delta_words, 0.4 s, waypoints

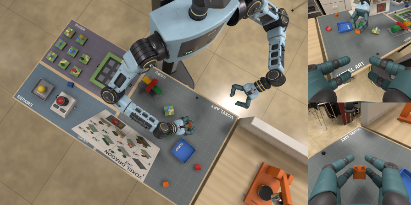R 204 1035 26, 80 59 14, 17 0 -99, 22, tips 19 -19 131, 19 19 131, -19 21 132, -19 -22 132. L 414 946 156, -67 64 -37, -49 0 87, 34, tips 19 25 109, 19 -25 110, -19 -25 110, -19 25 110. Base. Camera 1115, -1 99 15, 100 1 0

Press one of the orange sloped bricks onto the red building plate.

R left 1 up 13 away 30 ccw 22 close 1t500500501i500500500m500489497r500515495 L right 0 close 1t500500500i500500500m500500501r500500500 B500500500
